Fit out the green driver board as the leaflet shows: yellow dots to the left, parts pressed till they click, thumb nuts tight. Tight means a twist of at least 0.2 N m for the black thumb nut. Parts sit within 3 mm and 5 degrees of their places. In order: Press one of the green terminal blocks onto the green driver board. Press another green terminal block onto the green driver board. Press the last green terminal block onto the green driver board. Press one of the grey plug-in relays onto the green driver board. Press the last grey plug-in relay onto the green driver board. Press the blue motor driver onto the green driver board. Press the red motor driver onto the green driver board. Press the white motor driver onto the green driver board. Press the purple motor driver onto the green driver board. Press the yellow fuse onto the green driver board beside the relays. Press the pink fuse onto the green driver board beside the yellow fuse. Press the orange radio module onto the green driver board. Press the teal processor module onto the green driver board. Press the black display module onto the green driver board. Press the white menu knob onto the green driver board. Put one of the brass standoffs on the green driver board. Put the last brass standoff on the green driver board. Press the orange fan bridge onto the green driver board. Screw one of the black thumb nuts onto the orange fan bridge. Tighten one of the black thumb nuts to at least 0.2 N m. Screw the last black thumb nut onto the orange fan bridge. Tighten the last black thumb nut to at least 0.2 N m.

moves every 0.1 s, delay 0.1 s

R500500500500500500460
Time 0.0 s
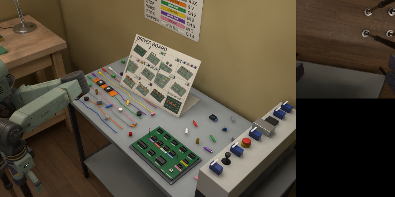C540 R397720397500600500422500563120e430676479

R502500505500501500460
R505499512500502500460
R509499524500504500460
R513499535500507500460
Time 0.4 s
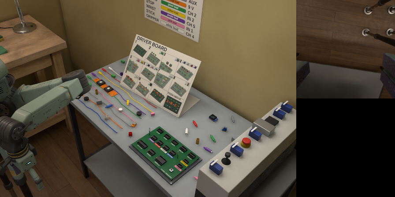C540 R399719400500600500423500564103e430676482

R517498544500510500460
R520497550500513500460e496505553
R521497554501515500460e491503558
R522498555501515500463e485500560
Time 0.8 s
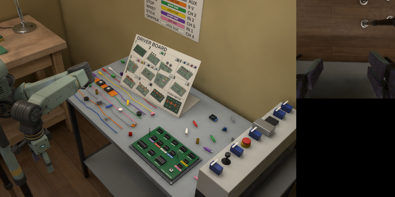C540 R408718419500600499435501576067e431680501

R522498555501516501500e480500559
R522498555501516500500e473495558
R520498552501514500500e472497552
R518497547501511500500e471495544
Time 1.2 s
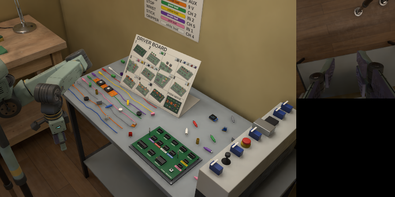C540 R418718443500600499454501589034e424680527

R515498537501507500500e477499532
R511499526501505500500e485503522
R506499514e494504510
R502499506
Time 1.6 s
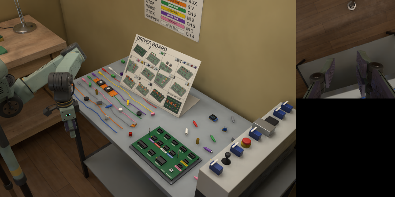C540 R424717456500600499464501593035e415680543

R500500501
hold
hold
R501501505500499500500e493496506
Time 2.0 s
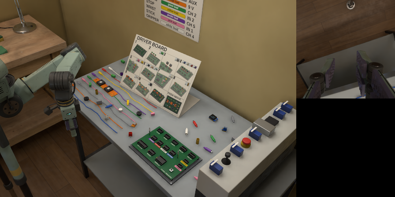C540 R424717457500600500464500593035e415680544

R502501515500496500500e482489514
R504502530500491500500e472492525
R505504543500486500500e466503534
R507506553500481500500
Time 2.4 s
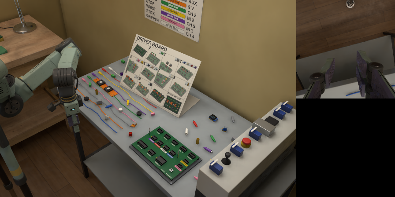C540 R426718466500600500455500589035e408678550

R508505560500477500500e449501536
R507505564500474500500e441493532
R507505565501472500500e444497527
R508506564501471500500e452504521
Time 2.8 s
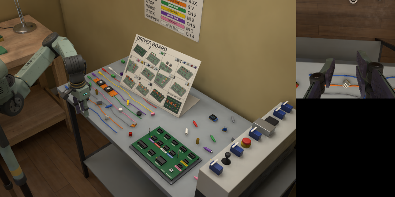C540 R430720492500600499427500568035e388679566

R509507564500469500500e456506516
R508506563500468500500
R508505563501468500500
R508505563501468500500
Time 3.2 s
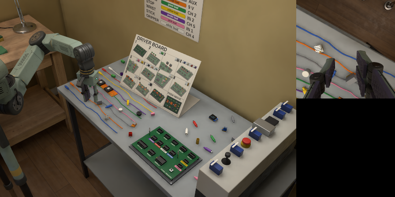C540 R435723519500600499404500529035e369681575

R509506564501467500500
R508506563501468500500
R509506564501468500500
R509506564501468500500
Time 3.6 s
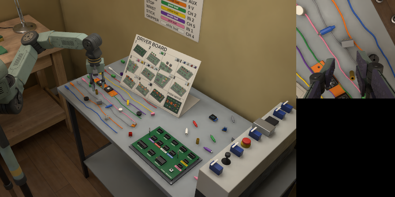C540 R440725546500600499402499481035e358682577

R509506563501470500500
R509506563502472500500
R509506562502474500500
R509506561501477499500
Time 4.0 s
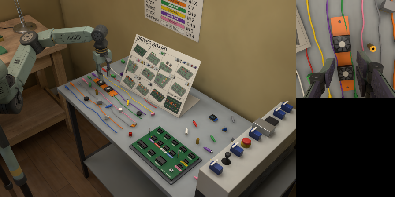C540 R444728573499600499419499441035e356683578

R508507558501480499500
R507510545501485500500
R506513530501491500500
R504513516
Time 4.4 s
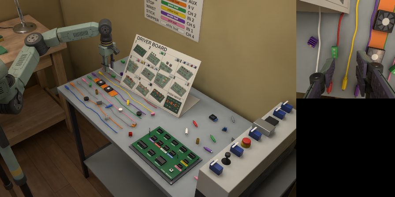C540 R448731595499600499438499422035e360685578

R503511507
R502507502501500500500
R501503500
hold
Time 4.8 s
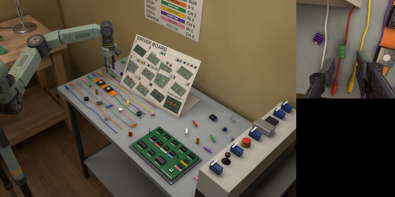C540 R449735598500600499439499421035e362687578

R500500500
R500500500500500500489
R502503500
R504508500501500499500
R506514499
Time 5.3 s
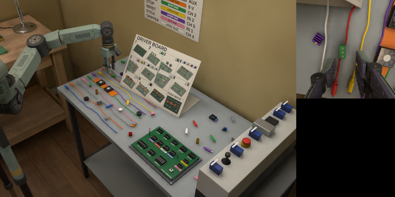C540 R449736598500600500439499421029e362687578

R506518499
R505518500
R502515500
R501510500
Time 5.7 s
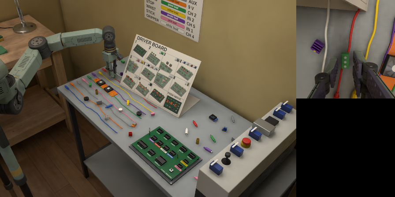C540 R452744598500600500439501421024e363691579

hold
hold
R500500500500500500476
hold
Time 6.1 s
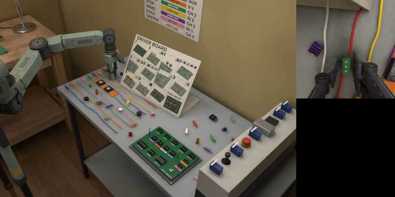C540 R452745598500600500439501421024e363692579

hold
hold
hold
hold
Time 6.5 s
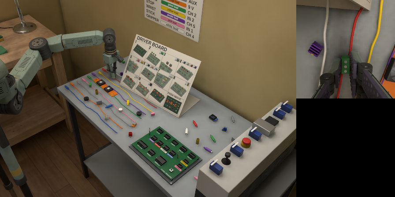C540 R452745598500600500439501421013e363692579

hold
hold
hold
hold
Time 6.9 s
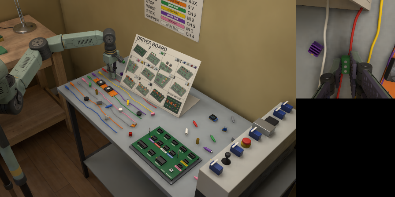C540 R452745598500600500439501421012e363692579

R499491497
R498481493
R496473479
R493473464
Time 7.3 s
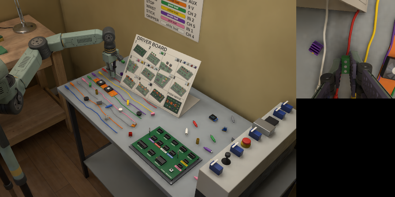C540 R451742597501600501439501421012e363690578

R489479451
R487485442
R487489437
R487490438
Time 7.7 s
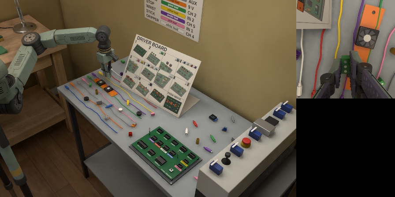C540 R446732578501600501439502421012e356683578

R488491442498501501500
R489491446
R491493459
R494496474
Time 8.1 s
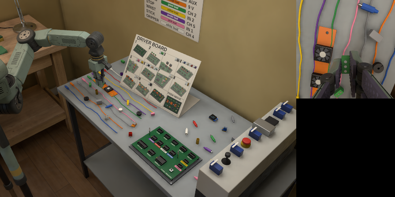C540 R440728553501600501438501421012e353678577

R497499487
R499500495
R500500499
hold
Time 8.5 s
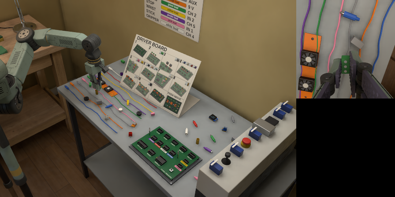C540 R438727546500600500438500421012e353677576

hold
B502497499
B505492497
B510486494
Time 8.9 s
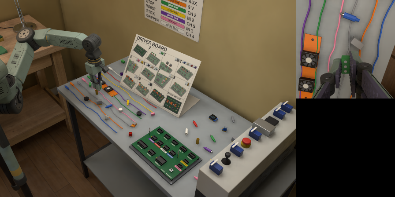C540 R439727546500600500438500421012e354677576

B514480492
B517474490
B519470489
B522465487
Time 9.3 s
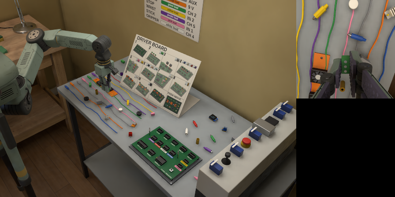C540 R452727541500600500436500423012e366677574

B525462486
B527459485
B527459484
B527458484
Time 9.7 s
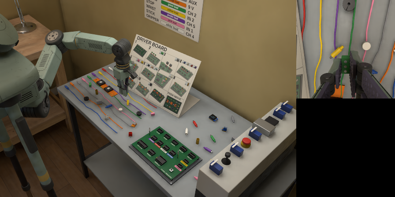C540 R476727533500600500433500426012e391677570

B527458484
B527458484
B526461485
B524463486
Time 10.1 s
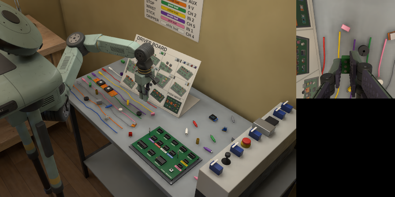C540 R502727522500600500429500429012e418677563

B522466487
B519470489
B517475490
B513480492
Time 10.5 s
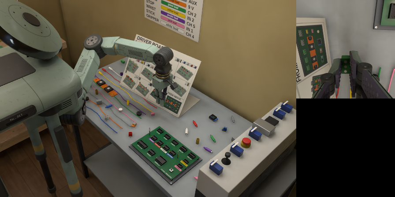C540 R521727514500600500427500432012e440677557

B509486494
B505493497
hold
hold
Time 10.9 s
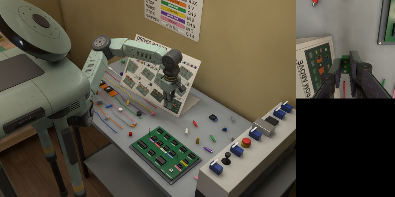C540 R528727510500600500426500433012e450677554

hold
hold
hold
hold
R497501492
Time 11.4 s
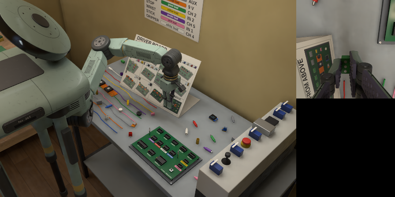C540 R528727510500600500426500433012e449677554

R494502481
R491503468
R488504457500501500500
R486507452
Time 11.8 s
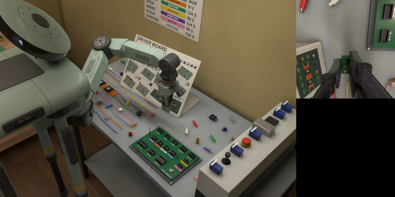C540 R524728500500600500426500433012e451676553

R486509453499501500500e519503496
R489511464e520515500
R493513478e516517501
R497512490
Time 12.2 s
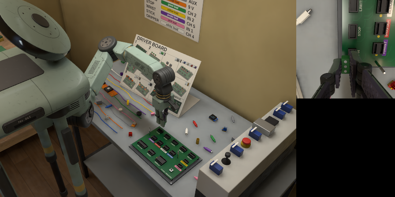C540 R518732483501600500425501434012e458677551

R499510495
hold
R500502500
hold
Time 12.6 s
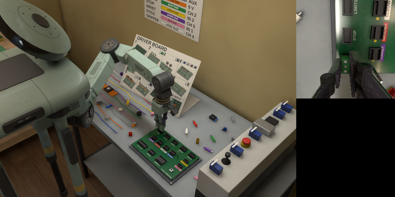C540 R518736481500600500425500434012e460680551

hold
R499500499500501500500
R498501499500502500500
R498501499
hold
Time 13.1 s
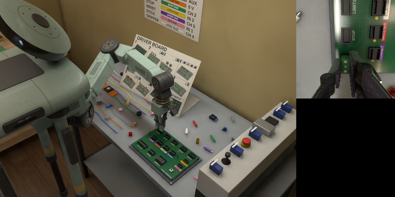C540 R517736481500600500424500435012e460680552

hold
hold
R499502501
R499505501500500501500
R498507502
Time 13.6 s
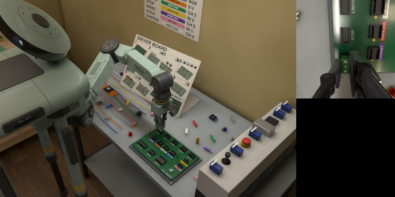C540 R517736481500600500424500435012e460680552

R498507502
R499507501
R500508500
R500509499
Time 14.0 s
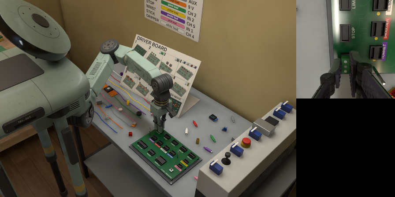C540 R516739482500600500424500435012e460681552

R500509499
R500510499
R501511499
hold
hold
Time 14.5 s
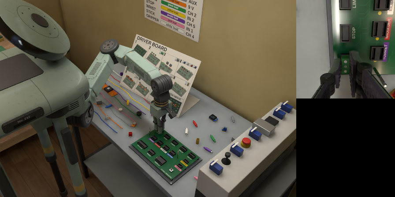C540 R516740482500600500424500435012e460681552

R500505499
R500500499
R500498499
hold
hold
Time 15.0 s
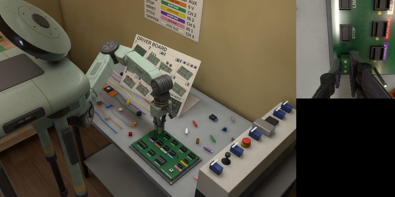C540 R516740482500600500424500435012e460681552

R501498499499500500510
R501498499499500500508
R500499499
hold
hold
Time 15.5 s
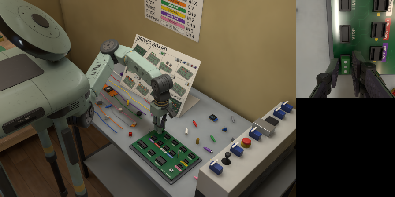C540 R516739482500600499424500435020e460681552

hold
R500491500500500500515
R498482503500498500500
R486479513501492500500
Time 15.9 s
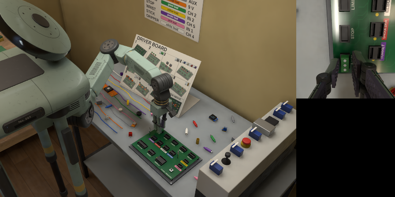C540 R516737482500600499424500435023e459681552

R472484525500485500500
R461491535500478500500
R456497540500473501500
R453500543500468501500
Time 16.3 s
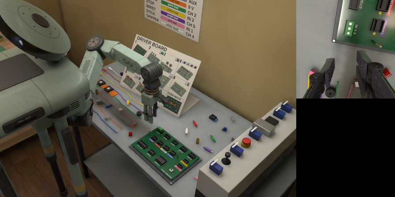C540 R504731494500600500443500418035e443678556

R452501543500465500500
R452501543500462501500
R453501543500461501500
R453501543500459501500
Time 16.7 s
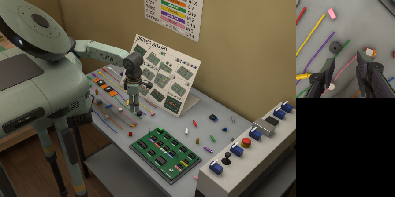C540 R485731514501600499492499400035e409680556

R453500542500459501500
R453500543501458501500
R452501544501458501500e448504461
R452501543501459501500e456505462
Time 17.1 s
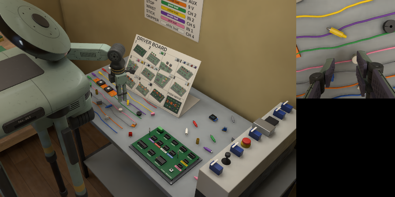C540 R466731533501600500551499414035e379682543

R452500544500459501500
R452500544500460501500
R453501544501462501500
R453501543501465501500
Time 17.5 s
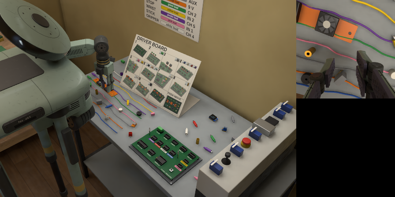C540 R446732552501600499591499458035e361684528

R454500542501467501500
R455500542501471501500
R459502538501476501500
R471507527501484501500
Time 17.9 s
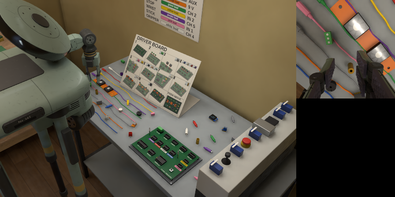C540 R427732570500600499600500502035e355683519

R482512517501491500500
R493513508501497500500
R498511503
R500506501
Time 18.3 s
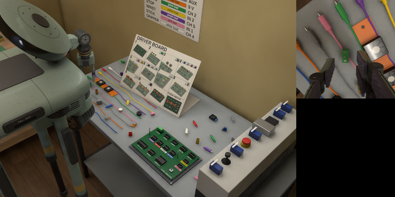C540 R421736577501600500599499514035e353685517

hold
hold
hold
R500508499500501500489
R500516499499502500500
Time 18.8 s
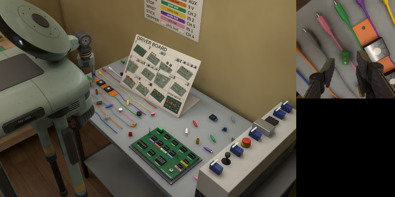C540 R421737577500600500599500514035e353685517

R500520499
R500518500
R500512500
R500504500
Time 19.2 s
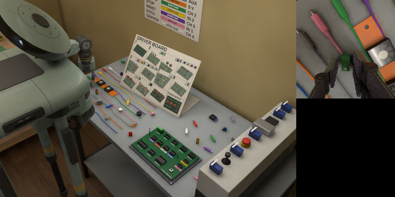C540 R421745577500600499599500512024e353689518

hold
R500500500501500500476
R500500500
hold
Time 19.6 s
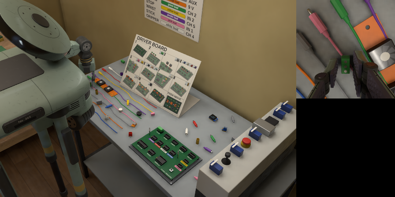C540 R421746577500600500599500512024e352689518

hold
hold
hold
hold
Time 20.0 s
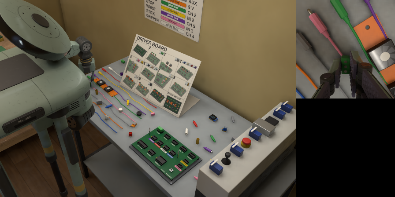C540 R421746577500600500599500512012e352689518

hold
hold
hold
R502491498
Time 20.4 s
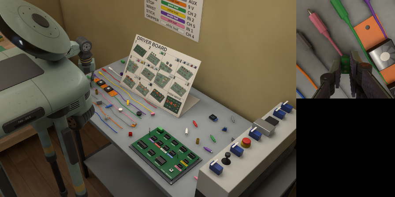C540 R421746577500600500599500512012e352689518

R505482495500501500500
R515478486500506501500
R527479476499512500500
R538485466499518500500
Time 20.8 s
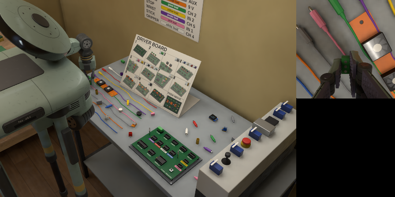C540 R424740574500600500600500509012e353686517

R543492461499523500500e509497514
R546497458500528500500e512501520
R546498459499530499500
R546498458499533499500
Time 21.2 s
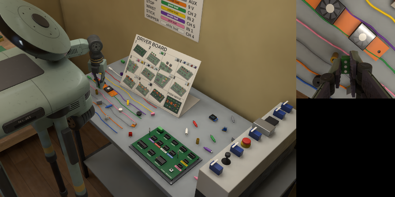C540 R440735557499600501597501476012e358684523

R546498458499534499500
R547498458499535500500
R547498458499537500500
R547498458499538499500
